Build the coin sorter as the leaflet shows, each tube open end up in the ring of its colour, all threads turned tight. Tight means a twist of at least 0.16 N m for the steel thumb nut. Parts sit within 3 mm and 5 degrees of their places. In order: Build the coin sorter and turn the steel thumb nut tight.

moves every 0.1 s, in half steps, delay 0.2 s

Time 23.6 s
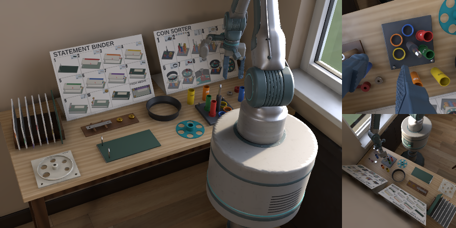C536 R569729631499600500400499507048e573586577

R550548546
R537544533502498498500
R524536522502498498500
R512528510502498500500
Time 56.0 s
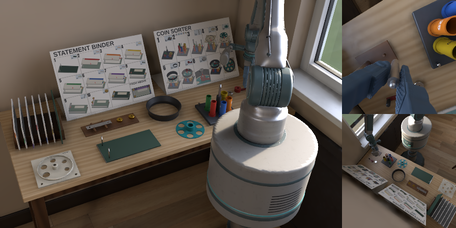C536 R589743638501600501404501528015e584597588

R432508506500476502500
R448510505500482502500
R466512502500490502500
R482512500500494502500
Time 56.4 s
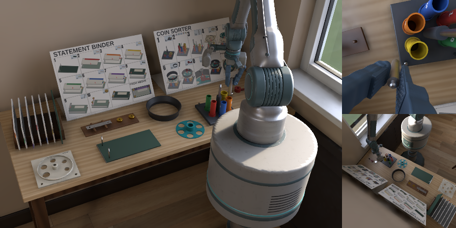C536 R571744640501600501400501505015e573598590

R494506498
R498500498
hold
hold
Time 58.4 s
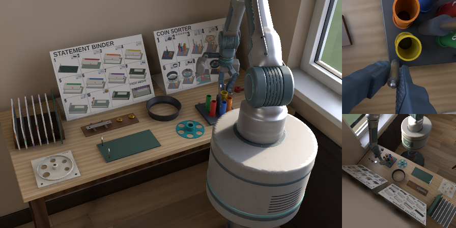C536 R566754641500600500400500499015e570605595

hold
hold
R500498498
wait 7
R500498498500500500512
hold
hold
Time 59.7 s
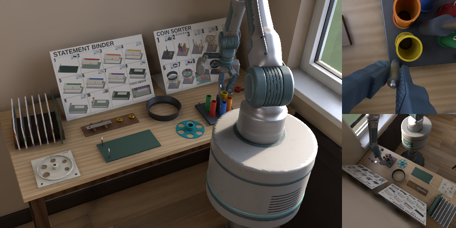C536 R566754641500600500400500499015e570606595

hold
R498496498
R496496498
R494492498
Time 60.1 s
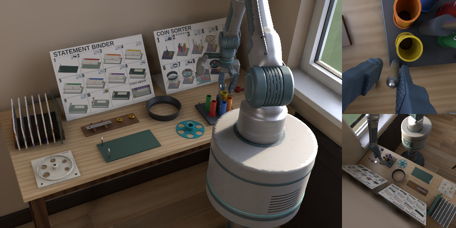C536 R566754641500600500400500499027e570606596

R496476498
R500454498500500500511
R510428496
R526416496500498500500
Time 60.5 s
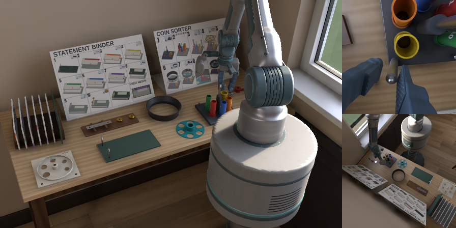C536 R565751641500600500400500499027e570604594

R560438497500496500500
R594470497500492500500
R612496499500492500500
R612508497500492498500
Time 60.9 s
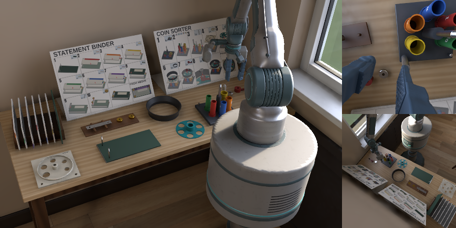C536 R575737641500600501400500497038e575595586

R600512496500492498500
R586512496500492498500
R570510498500494498500
R555506498500496498500
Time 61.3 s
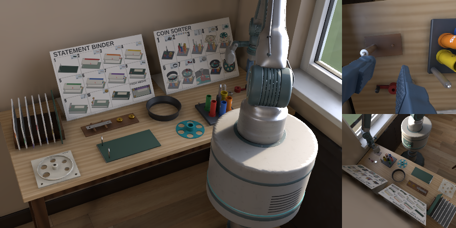C536 R598739641499600501400499491038e588595586

R538502498
R525502497500498498500
R512500497
hold
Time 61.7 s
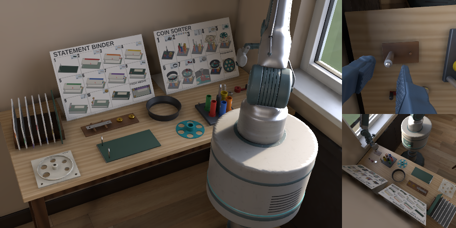C536 R609740641500600501401500488038e595597587

hold
R498498498
R498500498
R502510498
R504520501
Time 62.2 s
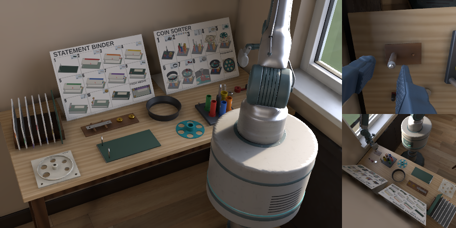C536 R610741641500600501401500488038e596598587

R504534501
R500542500500500500500
R498544498
R498540498
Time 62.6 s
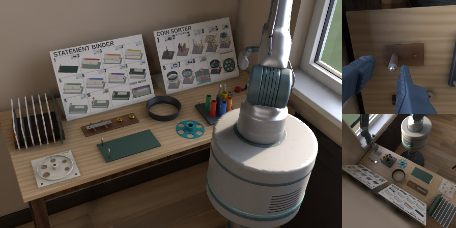C536 R610745641500600501401500488038e597601590

R501530496
R502520498500500500483
R504508499
R504502499
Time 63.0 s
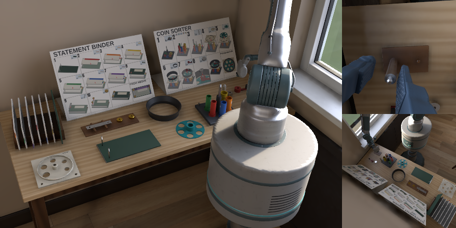C536 R610754641500600500401500488038e598607595

hold
hold
R498496498502500500488
hold
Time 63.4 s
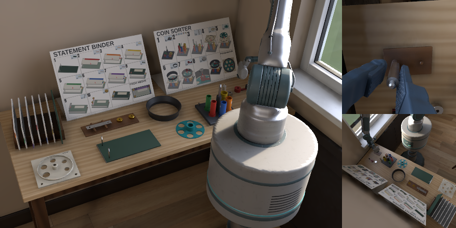C536 R611756641500600500401500488021e599609596

hold
hold
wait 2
R500474498
R497450496
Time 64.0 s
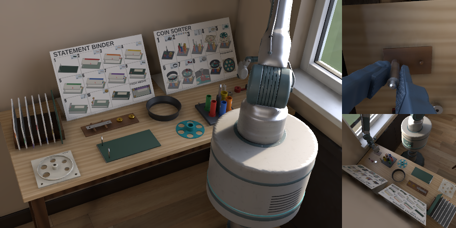C536 R611756641500600501401500488015e599609595

R481424493
R459414491498498500500
R429420485498496500500
R406436481500494500500
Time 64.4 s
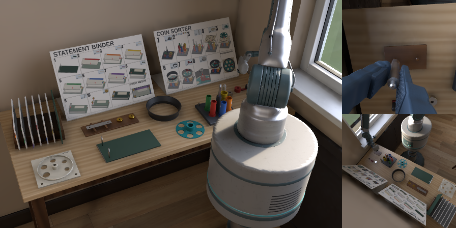C536 R610747641500600501401500488015e597602591

R392452479500494500500
R386464476500494502500
R384474477500494502500
R382478477500492502500
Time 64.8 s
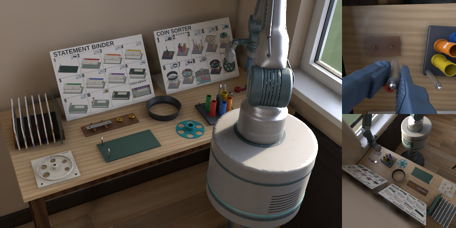C536 R591733638501600501401501484015e585591582

R382484476498492502500
R382492476500494502500
R382510476500494502500
R388526479500494502500
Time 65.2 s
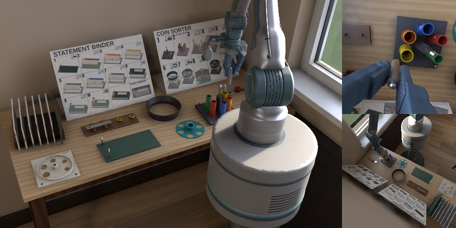C536 R566728633501600501402501479015e571587577

R410546482500494502500
R436558486
R463560492
R481554495501498502500
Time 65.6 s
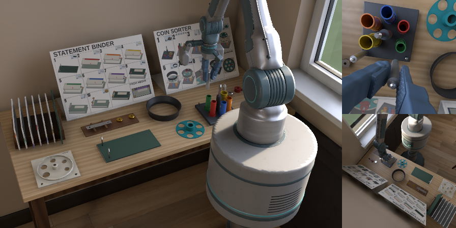C536 R543734629501600500403501475015e558590578

R493540496
R499526498
R501512498
hold
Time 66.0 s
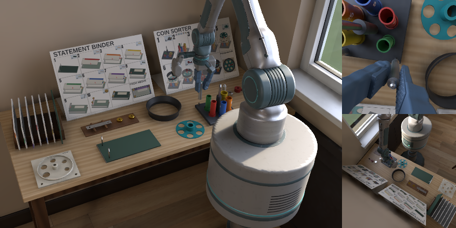C536 R537745628500600501404500473015e553597584

R501498498
hold
hold
hold
hold
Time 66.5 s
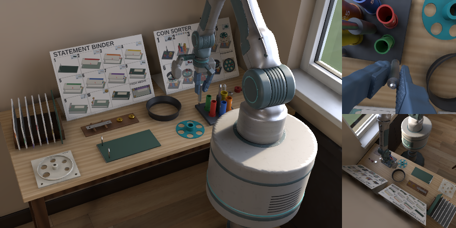C536 R537747628500600501404500473015e552598585

R502498499
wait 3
R500498500
R499504502
R499508502498502499500
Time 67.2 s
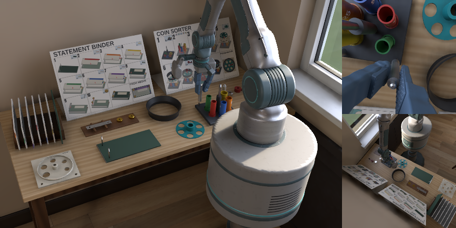C536 R538747628500600501404500473015e553598585

R500508500
R500508500
R501506498
R501506498
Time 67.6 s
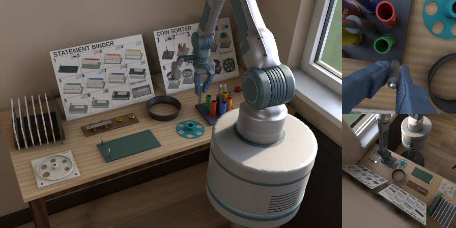C536 R537749629500600500403500474015e552600587

R501506498
R501506498
R501506498
R501508498
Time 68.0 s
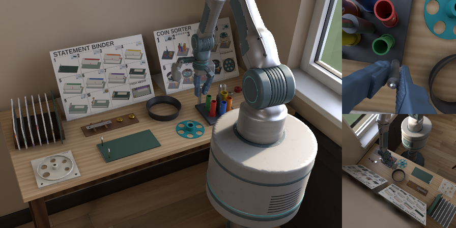C536 R537751629500600500403500474015e552602588

R500508500
R501508498
R501508498
R501506498
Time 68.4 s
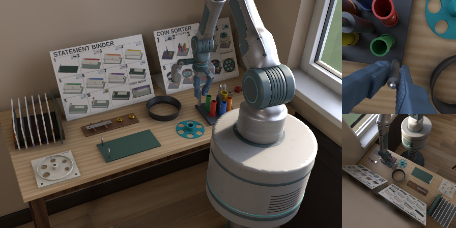C536 R537753629500600500403500474015e551603589

R501502498
hold
hold
R501498498
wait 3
R501498498500500500512
hold
hold
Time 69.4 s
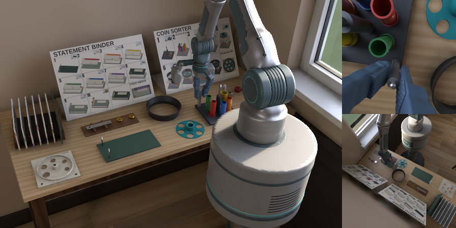C536 R537754629500600500403500474015e551604590

hold
hold
R499496498
R497492497
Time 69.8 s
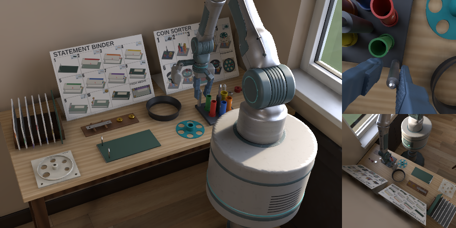C536 R537754629500600500403500474027e551604590

R497474497
R499452496500498500515
R487430486500494500500
R470420475500488500500
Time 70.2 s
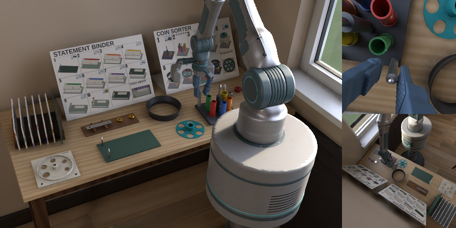C536 R537751629500600500403500474027e551602588

R439442451500478500500
R413474430500470500500
R401496422500464500500
R400502420500464500500
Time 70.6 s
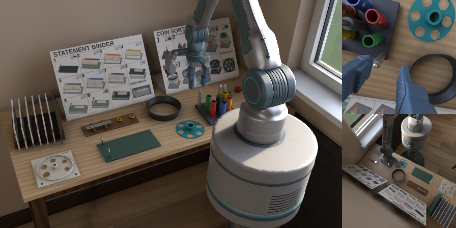C536 R527738621500600500407500462042e550592578

R400508420499464502500
R402510420499462502500
R402512420499462502500
R401512419499462502500
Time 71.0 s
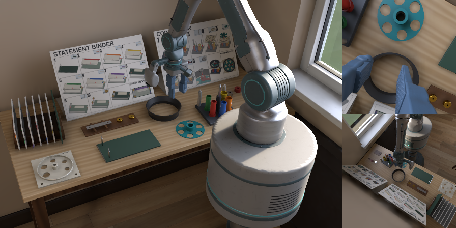C536 R505739604500600501421501439042e536591568

R400512420499462501500
R401512420499462501500
R403512421497464502500
R402510421497464502500
